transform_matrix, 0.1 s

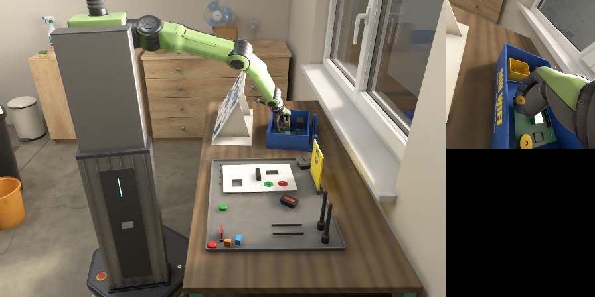R 172 -719 45, 0 3 -100, 66 -75 -2, 15, tips 10 32 123, 24 60 124, 5 64 125, -10 42 56. Base. Camera -1335 -241 825, 86 -12 -49, -15 -99 -2
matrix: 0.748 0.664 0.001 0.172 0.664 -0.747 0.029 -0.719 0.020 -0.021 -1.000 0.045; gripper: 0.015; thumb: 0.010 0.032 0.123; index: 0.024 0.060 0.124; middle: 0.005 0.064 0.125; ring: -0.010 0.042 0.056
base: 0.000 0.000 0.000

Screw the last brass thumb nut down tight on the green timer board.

matrix: 0.772 0.636 -0.002 0.169 0.636 -0.771 0.029 -0.721 0.017 -0.023 -1.000 0.045; gripper: 0.000; thumb: 0.023 0.059 0.111; index: 0.021 0.050 0.121; middle: 0.005 0.049 0.119; ring: -0.011 0.043 0.056
